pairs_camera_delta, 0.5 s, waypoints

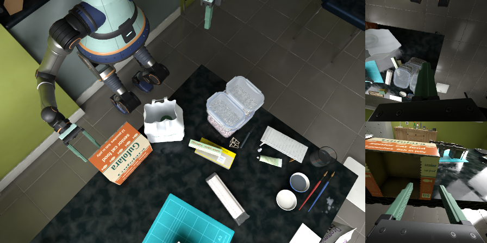R -382 131 1017, 71 70 11, -66 70 -27, 64. L 91 -356 889, -1 48 88, 44 -78 44, 0. Camera 1841, 1 -35 -94

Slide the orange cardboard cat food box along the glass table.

R: position x=+3 y=-16 z=-10 rotation rx=+1.5 ry=-2.0 rz=-1.4 grip=-40 | L: position x=+9 y=+5 z=+3 rotation rx=-2.4 ry=-2.1 rz=-4.1 grip=+1
